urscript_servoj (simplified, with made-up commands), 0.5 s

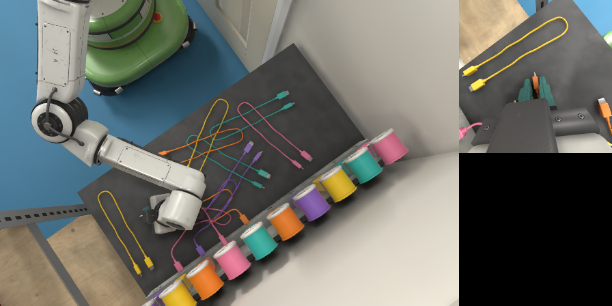R joints 59 60 -97 88 44 -109 146, 802 -262 19, -22 -45 -86, -90 43 0, 18. Torso joints 440. Base. Camera 877 -49 1124, -8 6 -100, 58 81 0
servoj([1.0377, 1.0525, -1.6930, 1.5409, 0.7713, -1.8967, 2.5521])
rq_move(206)
set_torso([0.440])
set_base([0.000, 0.000, 0.0000])

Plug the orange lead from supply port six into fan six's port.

servoj([1.0384, 1.0809, -1.6883, 1.5788, 0.7986, -1.9204, 2.5652])
rq_move(254)
set_base([0.000, 0.000, 0.0002])
